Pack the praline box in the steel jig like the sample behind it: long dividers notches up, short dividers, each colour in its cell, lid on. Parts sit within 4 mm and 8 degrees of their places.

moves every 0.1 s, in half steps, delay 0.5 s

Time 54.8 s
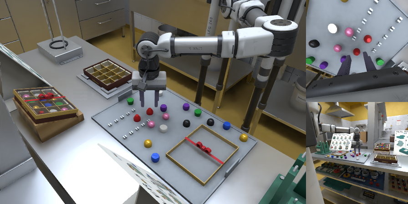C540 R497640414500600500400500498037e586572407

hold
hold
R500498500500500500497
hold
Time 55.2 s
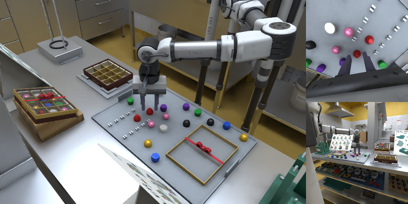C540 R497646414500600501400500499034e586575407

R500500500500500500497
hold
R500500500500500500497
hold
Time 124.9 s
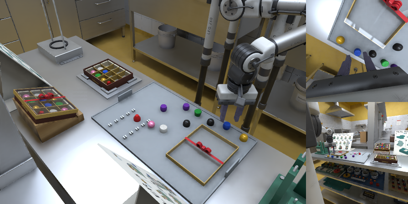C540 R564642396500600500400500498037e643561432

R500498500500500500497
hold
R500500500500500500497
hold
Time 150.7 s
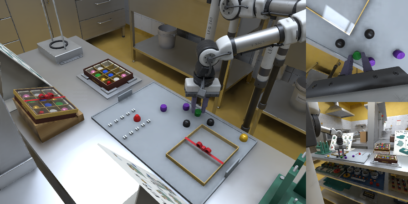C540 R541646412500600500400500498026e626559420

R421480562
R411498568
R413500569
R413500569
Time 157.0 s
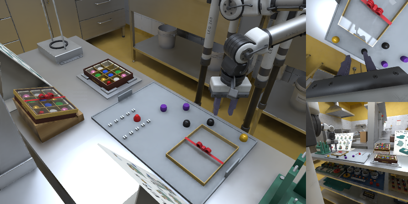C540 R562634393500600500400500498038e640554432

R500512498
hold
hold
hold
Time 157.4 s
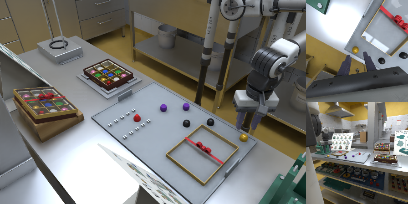C540 R574638383500600500400500498038e645558435

hold
hold
R502514500500500500497
R504530501
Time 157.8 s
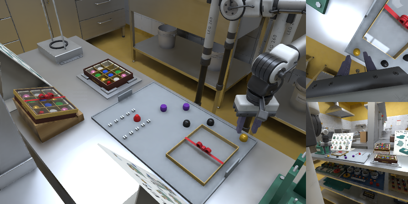C540 R575640383500600500400500498038e645558434

R502534502
R500528502
R500518502
hold
R500500498
R500498498500500500497
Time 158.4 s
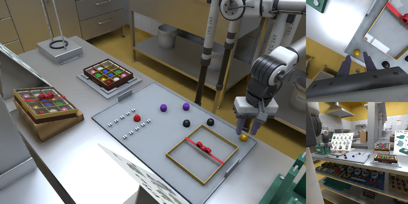C540 R575644383500600500400500498038e645561434

R500500500
R500500500500500500497
hold
R500500500500500500497
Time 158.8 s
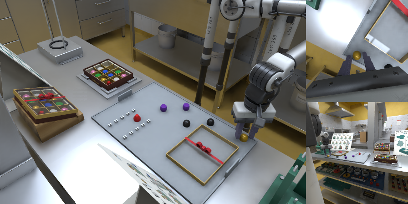C540 R575647383500600500400500498035e645562434

hold
R500500500500500500497
hold
R500500500500500500497
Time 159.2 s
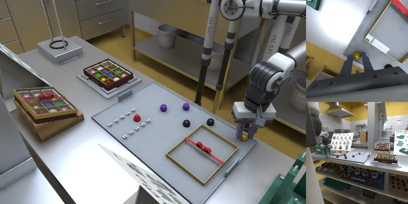C540 R575647383500600500400500498029e645562434

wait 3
R500476500
R498452502
R483432515
R462430530
R439450550
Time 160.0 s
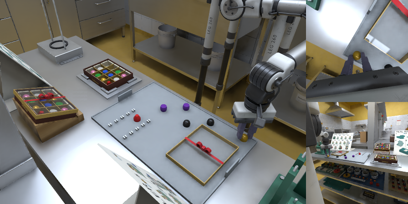C540 R575647383500600500400500498024e645562434

R422480566
R413498572
R411502572
R410500574
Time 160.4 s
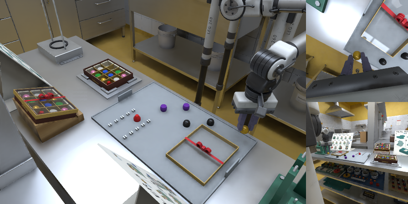C540 R571635386500600499400500498024e644555435

R410500574
R410500574
R413500572
R413500572
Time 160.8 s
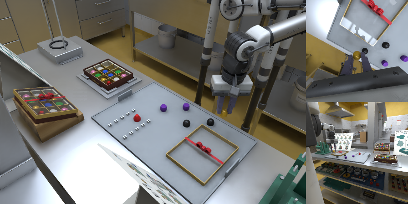C540 R554632400500600499400500498024e636552429

R412500574
R410500574
R411500572e395492474
R413500572
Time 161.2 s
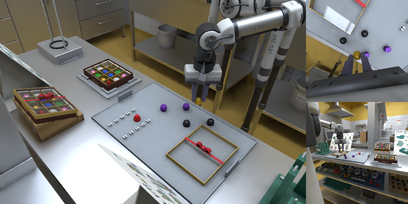C540 R535632415500600499400500498024e621550420

R413500572
R412500574
R411500572
R412500574
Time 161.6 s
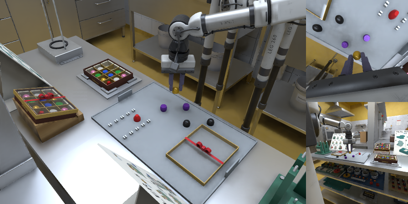C540 R516632431500600500400500498024e601549413

R413500572
R413500572
R411500572
R410500574
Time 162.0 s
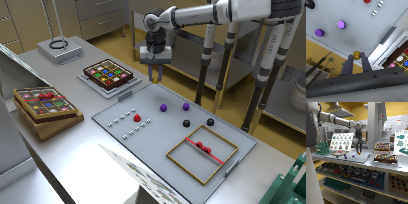C540 R495632448500600500400500498024e577549412

R410500574
R413500572
R415502569
R431522557
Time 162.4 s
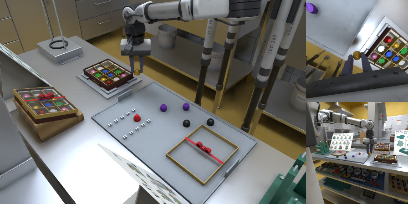C540 R478632461500600500400500498024e553551416

R453540541
R477544518
R493534505
R500520498
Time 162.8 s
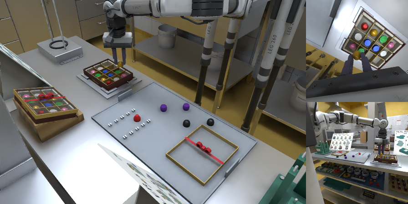C540 R460632476500600500400500498024e532554426

hold
R500502500
hold
hold
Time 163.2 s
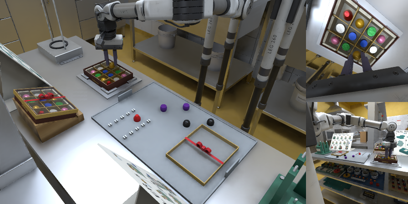C540 R453640482500600500400500498024e524560431

hold
hold
R500500500500500500504
hold
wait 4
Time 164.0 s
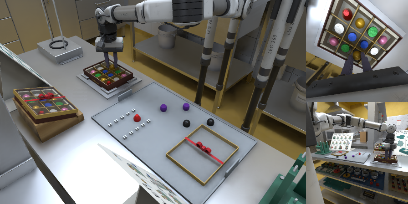C540 R453641481500600500400500498024e524560430

R500478498
R504458490500500500509
R517458458
R533474424
R541488401
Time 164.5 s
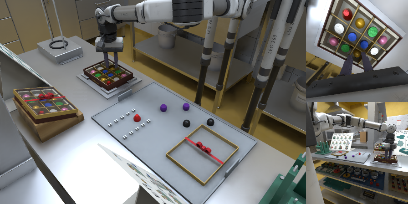C540 R453641481500600500400500498028e524560430

R542496396
R542500394
R542500396
R542500396
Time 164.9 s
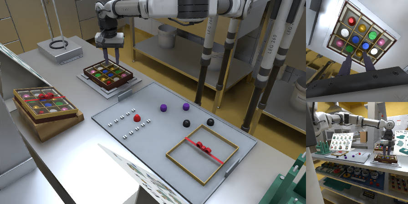C540 R457634473500600500400500498037e531556426

R542500394
R542500394
R544500396
R544500396
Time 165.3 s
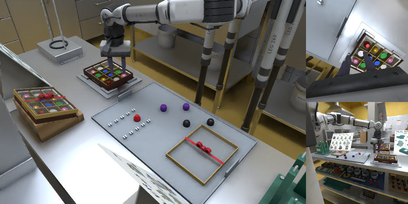C540 R466634451500600500400500498037e547555417

R542502396
R542506398
R538514407
R527526438
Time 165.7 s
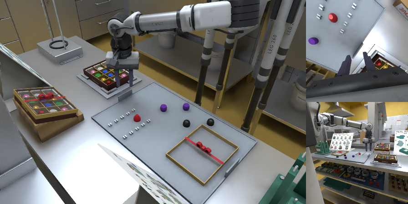C540 R475634429500600500400500498037e562556412

R513534470
R501526492
R498512498
hold
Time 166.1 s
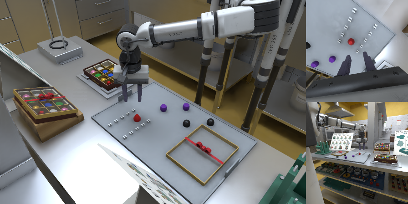C540 R484635408500600500400500498037e573558409

hold
hold
hold
hold
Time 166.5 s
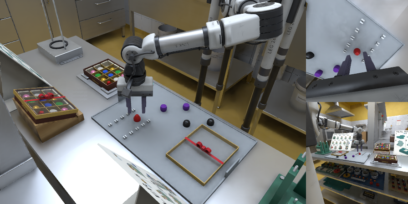C540 R486640404500600500400500498037e574561409

R502518502500500500497
R502534502
R502540502e492514499
R500532500
R500520500
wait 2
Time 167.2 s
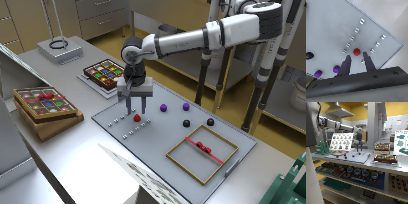C540 R486642404500600500400500498037e573563409

R500498500500500500497
hold
R500500500500500500497
hold
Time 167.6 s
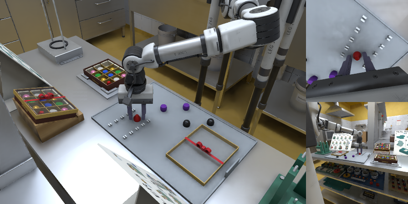C540 R486648405500600500400500498034e573565408

R500500500500500500497
hold
R500500500500500500497
hold
